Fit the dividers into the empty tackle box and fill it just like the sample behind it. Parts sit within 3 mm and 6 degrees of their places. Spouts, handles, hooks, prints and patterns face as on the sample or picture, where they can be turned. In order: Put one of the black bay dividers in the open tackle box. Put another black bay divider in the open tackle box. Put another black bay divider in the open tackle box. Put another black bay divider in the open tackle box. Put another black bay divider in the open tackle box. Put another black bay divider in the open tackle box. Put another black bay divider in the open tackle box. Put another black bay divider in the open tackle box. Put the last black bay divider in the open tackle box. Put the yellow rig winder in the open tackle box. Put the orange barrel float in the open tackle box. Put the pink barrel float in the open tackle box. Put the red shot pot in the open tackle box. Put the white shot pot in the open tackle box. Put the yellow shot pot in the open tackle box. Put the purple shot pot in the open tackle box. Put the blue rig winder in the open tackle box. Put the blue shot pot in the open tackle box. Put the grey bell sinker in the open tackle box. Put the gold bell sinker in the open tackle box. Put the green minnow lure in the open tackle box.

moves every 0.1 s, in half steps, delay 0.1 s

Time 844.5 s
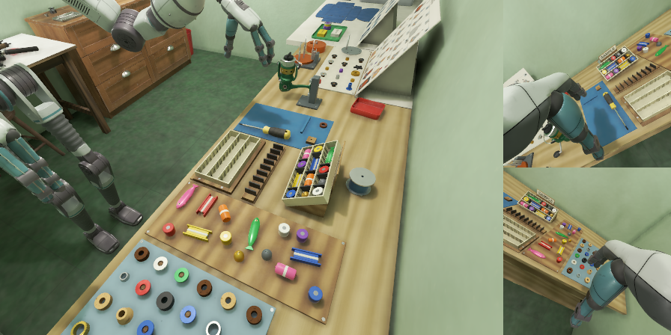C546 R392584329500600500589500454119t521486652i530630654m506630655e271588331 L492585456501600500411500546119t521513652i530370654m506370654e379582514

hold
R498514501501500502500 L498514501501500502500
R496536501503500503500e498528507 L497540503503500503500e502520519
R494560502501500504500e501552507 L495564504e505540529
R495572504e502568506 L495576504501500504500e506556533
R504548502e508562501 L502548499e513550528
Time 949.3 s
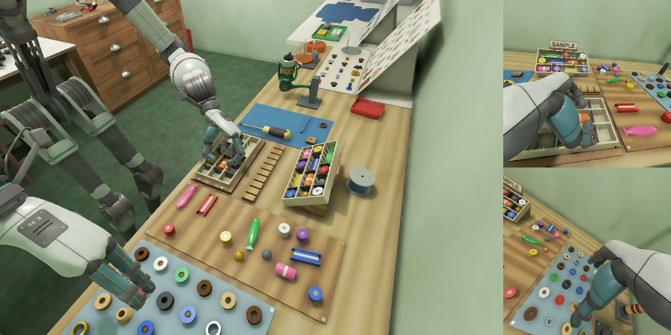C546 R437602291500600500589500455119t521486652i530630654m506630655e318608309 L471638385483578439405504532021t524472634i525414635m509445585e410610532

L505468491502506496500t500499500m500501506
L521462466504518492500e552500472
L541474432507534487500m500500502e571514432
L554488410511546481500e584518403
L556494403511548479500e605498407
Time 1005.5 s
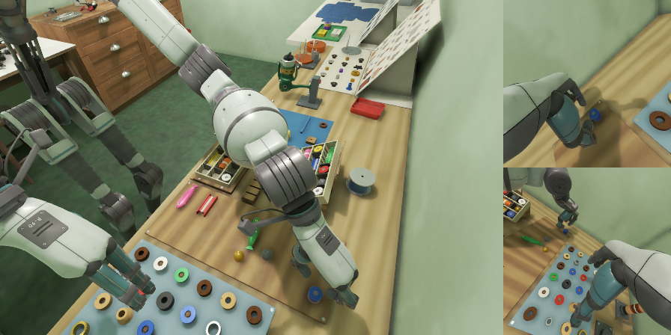C546 R437603291500600500589501455119t521486652i530630654m506630655e318608309 L530634295502600498427503568021t524471634i526413635m509446592e464581420

hold
hold
hold
L500502500
L500504500
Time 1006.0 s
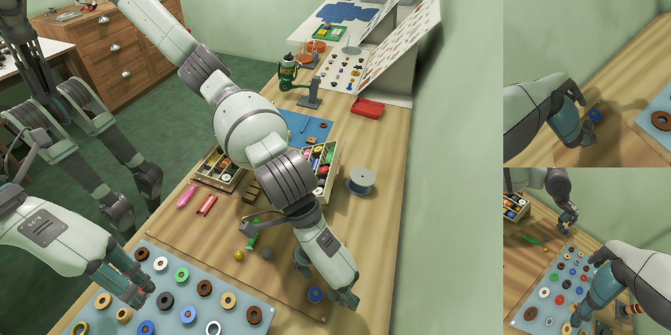C546 R437602291500600500589500455119t521486652i530630654m506630655e318608309 L530635295503600498427504568021t524471634i526413635m509446592e463581420

hold
L500502500
hold
hold
L497512490
L494524482e500492487
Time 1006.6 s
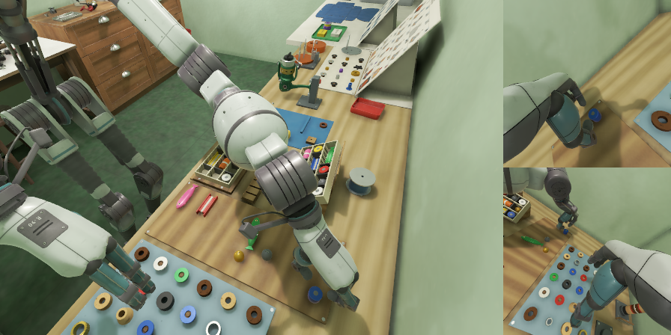C546 R437602291500600500589500455119t521486652i530630654m506630655e318608309 L530635295503600498427504568021t524471634i526413635m509446592e463581420

L493530485499500498500e507488492
L498528494e506492501
L500516497
L498508501
hold
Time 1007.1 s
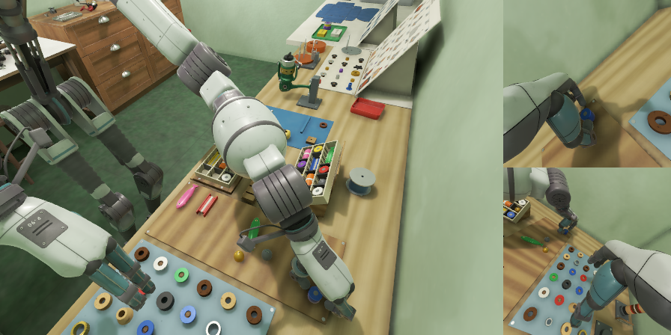C546 R437602291500600500589500455119t521486652i530630654m506630655e318608309 L529642292503600497427504568021t524471634i526413635m509446592e464579417

hold
hold
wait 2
L500498500
hold
hold
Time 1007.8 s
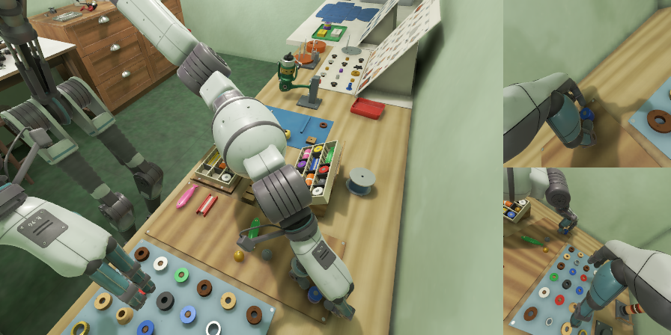C546 R437602291500600500589500455119t521486652i530630654m506630655e318608309 L529641292503600497427505568021t524471634i526413635m509446592e464579418

hold
Lt500499500i500502500
Lt500495500i500505500
Li500505500
Li500505500
Li501505500
Lt500499500i501505500
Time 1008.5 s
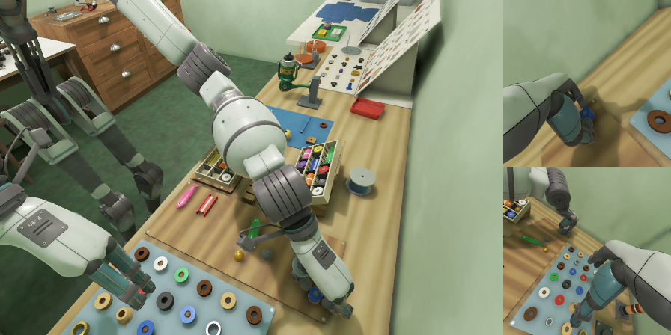C546 R437602291500600500589500455119t521486652i530630654m506630655e318608309 L529641292503600497427505568013t524466634i526419636m509446592e464579418

Lt500498500i501505500
Lt500497500i500501500
Lt500500499i500501499
Lt500498498i500503498m500500497
L500498500t501496497i501506497m500501496
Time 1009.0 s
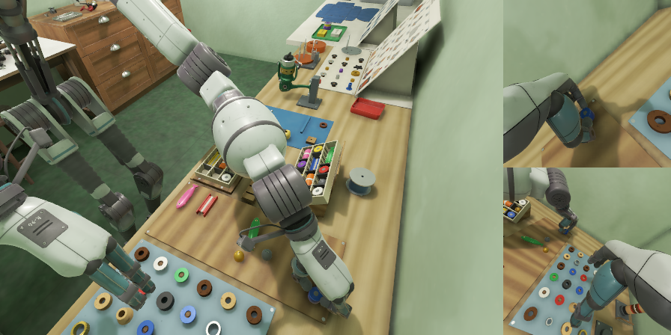C546 R437602291500600500589500455119t521486652i530630654m506630655e318608309 L529641292503600497427505568011t524466633i526422635m509446592e464579418

L500474500i501505498
L497452505t501495498i501506498m500500496
L478448530500498500500m500500496
L456464560501494502500t500496499m500500496
L440482583501492502500m500500496
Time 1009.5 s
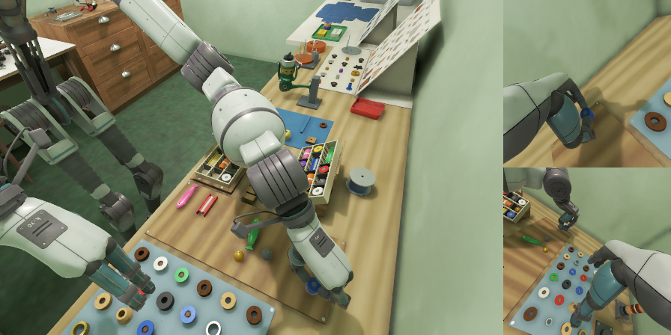C546 R437602291500600501589500455119t521486652i530630654m506630655e318608309 L526633296504600497426505567009t525464633i526423635m509446586e466580422

L432490592500492500500e499554602
L427500595500492500500m500500496e495552603
L425502595501492502500e488548598
L424504595502492503500e482544590
L426502596501490502500m500499498e478538589
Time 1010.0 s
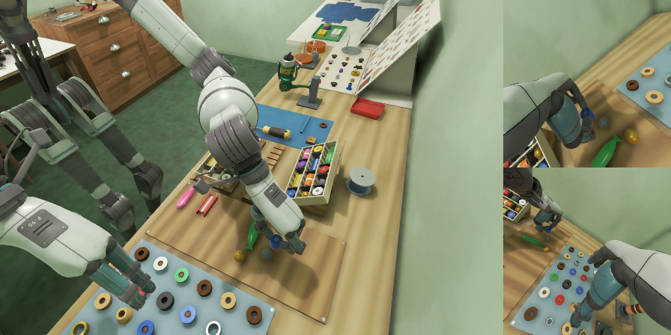C546 R437602291500600501589500455119t521486652i530630654m506630655e318609309 L506631322504600496421506561009t525464633i526423635m509446580e463596453

L427502595501490502500e477534587
L426502596501492502500e474532584
L425502595504492502500m500499499e473528582
L425502595504492502500e472524581
L426502594501492502500e469520580
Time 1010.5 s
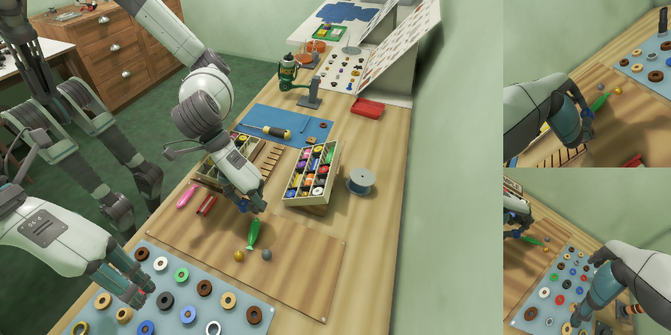C546 R437602291500600501589500455119t521486652i530630654m506630655e318609309 L489631344505600497417506555010t525464633i526423635m509445579e458603471

L426504596501490502500e466518583
L426502596503490500500e466514580
L426502596503492500500e463512580
L426504594503492500500e462508581
L431506590501492502500e462504578
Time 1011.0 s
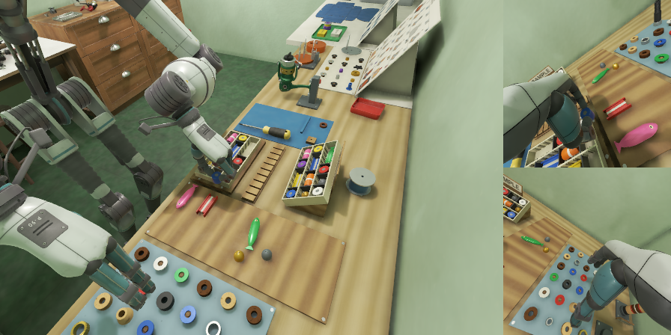C546 R437602291500600501589500455119t521486652i530630654m506630655e318609309 L470631369506600497413506548010t525464633i526423635m509445578e449608493

L444512572501494502500e467502562
L460518549504496502500e473504544
L480512523503496500500e485502520
L492506509
hold
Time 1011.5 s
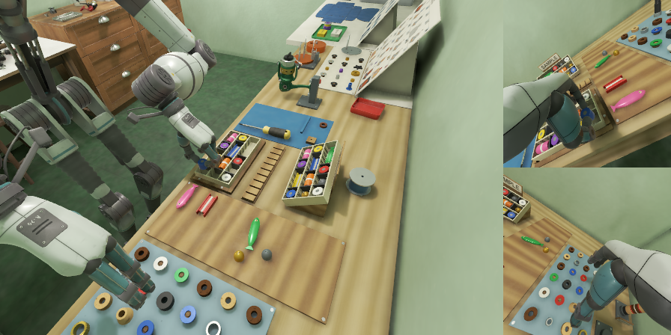C546 R437602291500600500589500455119t521486652i530630654m506630655e318608309 L459634383505600497411506544010t525464633i526423635m509445578e441608508

hold
L503508498501500502500
L503516495504500502500
L502522496
L500520497500500500500
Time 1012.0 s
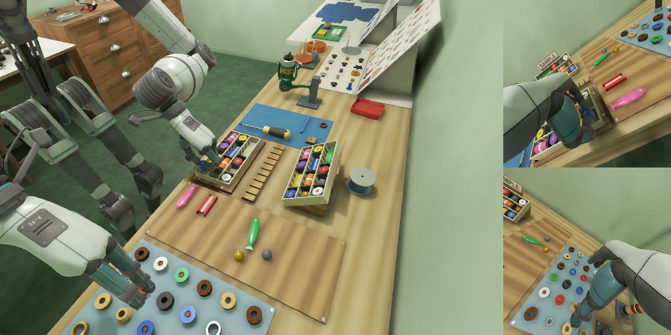C546 R437602291500600500589500455119t521486652i530630654m506630655e318608309 L459636382504600500410504544010t525464633i526423635m509445578e441609507

L500514500
hold
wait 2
Lt500497499i501505498
Lt500499500i500502500
Lt500501500i500499500
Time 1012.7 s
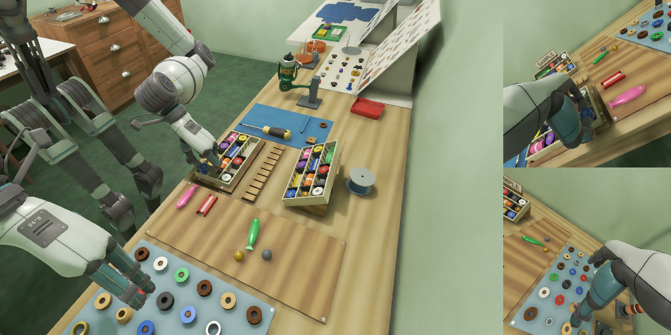C546 R437602291500600500589500455119t521486652i530630654m506630655e318608309 L459638382505600499410505544010t525464633i526423635m509445578e440609507

hold
Lt500501499i500499499
Lt500501500i500499500
Lt500504501i500497500
Lt500507501i499492500m500501504
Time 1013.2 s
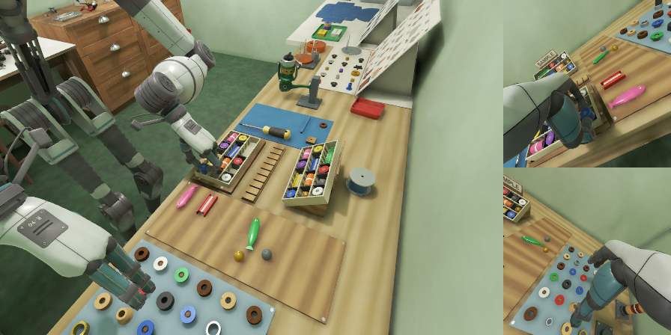C546 R437602291500600500589500455119t521486652i530630654m506630655e318608309 L459638382505600499410505544013t524466633i526421635m509445578e440609507

Lt500504500i499493500m500501507
Lt500501500i499496500m500499509
L500496500m500500508
L502478496500502500500t500499500m500500507
L509460488500506500500m500501505
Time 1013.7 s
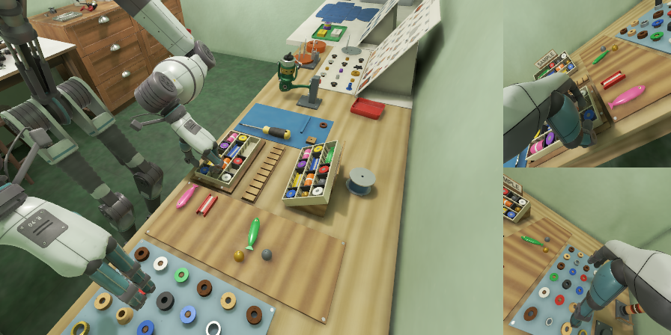C546 R437602291500600500589500455119t521486652i530630654m506630655e318608309 L459638382505600499410504544021t524471634i525414635m509445587e440609507

L531462458500518500500e544482468
L553478425500530500500e561474455
L570490404498540501500e568470444
L576498397498544501500e567466442
L578500395498546501500e566462438
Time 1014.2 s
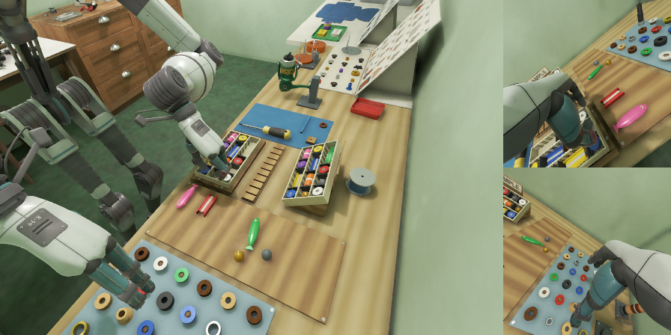C546 R437603291500600500589501455119t521486652i530630654m506630655e318609309 L470631366504600499423504564020t524470634i525414635m509446592e455603495

L577496394498546501500e564458432
L575500395497546502500e558458429
L577498394496544501500e556454423
L580500394496544501500
L577500394496544501500
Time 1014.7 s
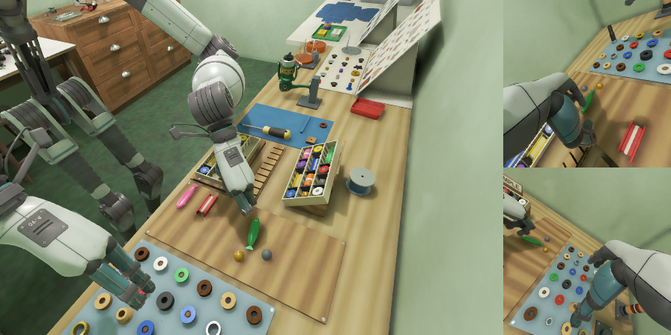C546 R437602291500600500589500455119t521486652i530630654m506630655e318608309 L488631342502600498451503587020t524470634i525414635m509446592e468594479

L574502396496542501500
L568506406497538500500
L551516432497528500500
L529524459497518500500
L513518484497510500500
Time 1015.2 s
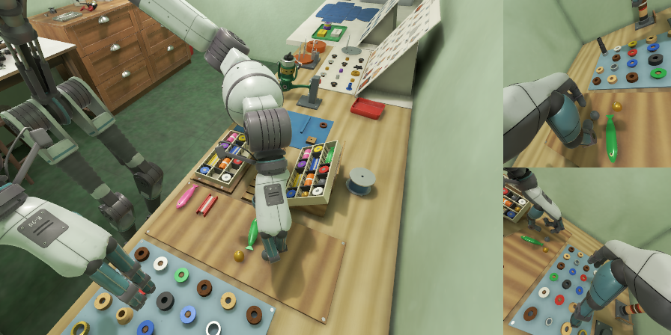C546 R437603291500600500589500455119t521486652i530630654m506630655e318608309 L506634317500600497485503599020t524470634i525414635m509446592e476582453

L506506495
hold
hold
hold
hold
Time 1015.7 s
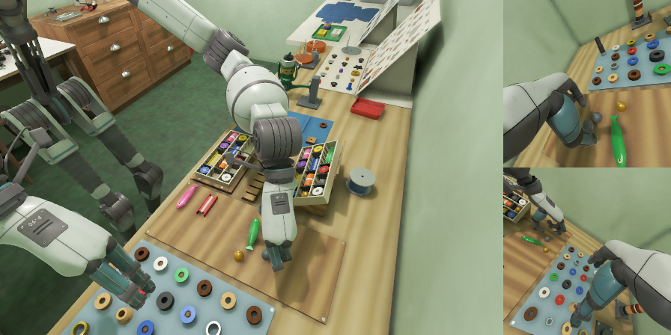C546 R437602291500600500589500455119t521486652i530630654m506630655e318608309 L507635315501600496488504599020t524470634i525414635m509446592e476582452

L489508499
L480518498
L482526496
L490526497
L497528500
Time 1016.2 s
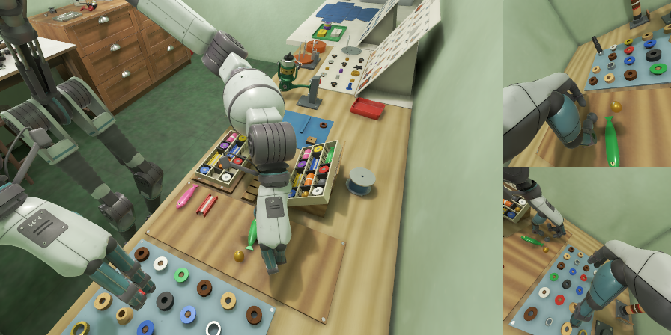C546 R437602291500600500589500455119t521486652i530630654m506630655e318608309 L505638315501600495488505599020t524470634i525414635m509446592e475584452

L498528501
L500516500
L500506500
hold
hold
Lt500498500i500502500
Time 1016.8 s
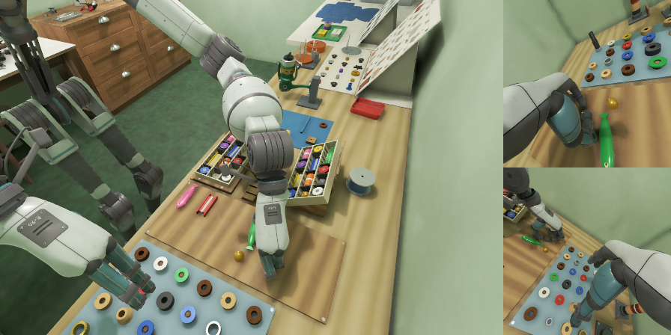C546 R437602291500600500589500455119t521486652i530630654m506630655e318608309 L504643315501600496488505599020t524470634i525414635m509446592e473585452

Lt500495500i501505500
Li501505500
Li501505500
Lt500498500i501505500
Li501505500
Lt500498500i500505500
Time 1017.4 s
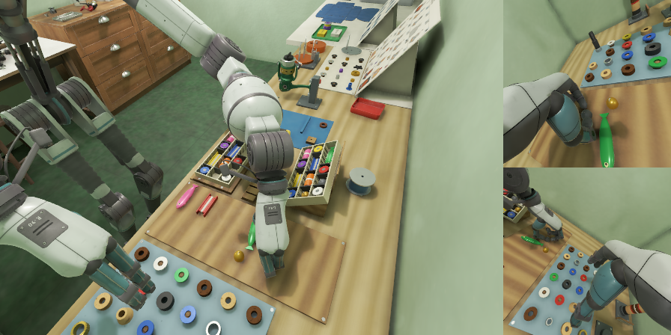C546 R437602291500600500589500455119t521486652i530630654m506630655e318608309 L504643315501600496488505599011t524465634i526421635m509446592e473585452

Lt500497500i500505500
Lt500496500i500505500
Lt500500499i500501499
Lt500498498i501503498m500500499
Lt500496497i501505497m500501496
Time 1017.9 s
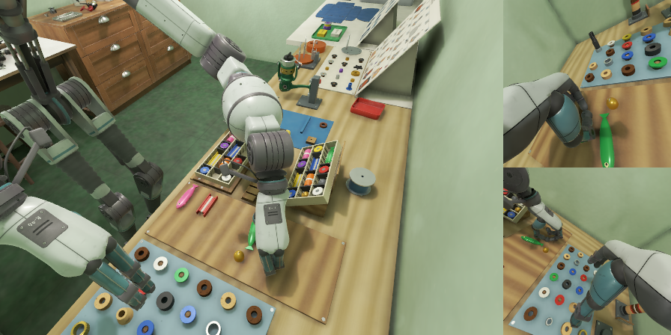C546 R437602291500600500589500455119t521486652i530630654m506630655e318608309 L504643315501600496488504599008t524464634i526425636m509446592e473585452

L500496500t500495497
L500476500t501493498i501507498m500500496
L498454504500496500500i501507497m500500496e516482508
L491448527500486500500m500500496
L480460559501474502500m500500496
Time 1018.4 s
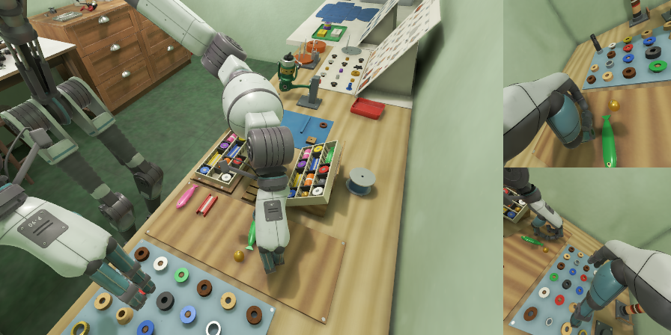C546 R437602291500600500589500455119t521486652i530630654m506630655e318608309 L504639315501600495487505599008t524464634i527425636m509446587e475584453

L470480588501464502500
L466490603500458500500m500500496
L461500609502456499500
L461502609502454499500
L461502609502454499500t500493497m500499498
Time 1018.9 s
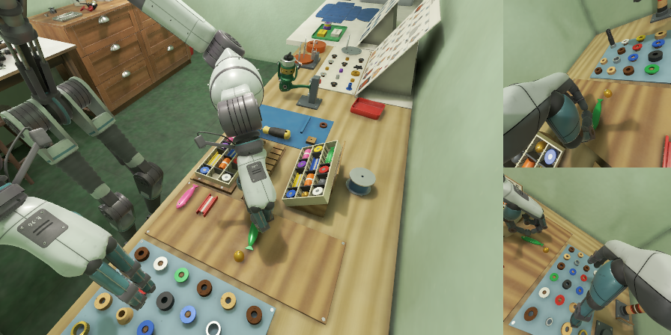C546 R437602291500600501589500455119t521486652i530630654m506630655e318608309 L497633337502600496457505590008t524464634i526425636m509446581e471591476

L462502611502454499500
L462502611503454500500
L461502609503454500500m500499499e454524574
L462504606503458500500e454518571
L465506601503462500500e456514567
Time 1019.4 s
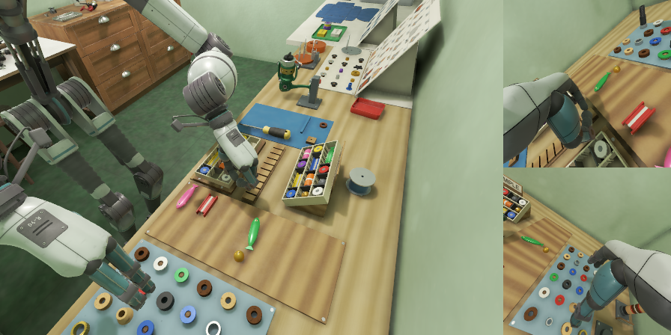C546 R437602291500600501589500455119t521486652i530630654m506630655e318608309 L487633365504600497424505565008t524464634i526425636m509445579e458599498

L474512577503468500500e463512547
L481518548503476500500
L493512521503486500500
hold
hold
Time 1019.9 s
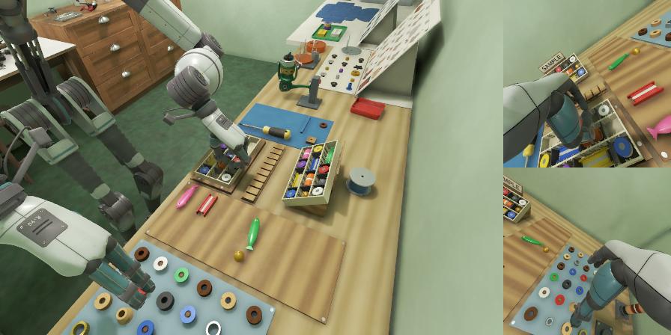C546 R437602291500600500589500455119t521486652i530630654m506630655e318608309 L481635382504600498410505544009t524464634i526425636m509445579e449602509

hold
L499510498502502499500
L498518497
L498516497
hold
